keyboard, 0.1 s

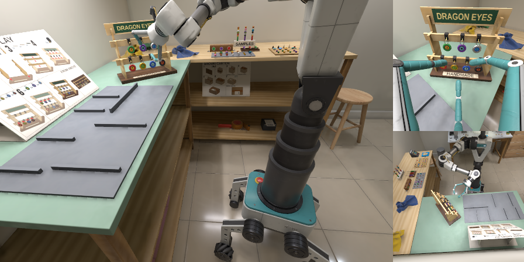R -233 158 918, -51 43 75, 84 45 31, 60, tips 0 -37 183, 31 18 183, -31 18 183. Base. Camera 1143, -3 58 82, 100 5 0

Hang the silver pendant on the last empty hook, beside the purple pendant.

esc
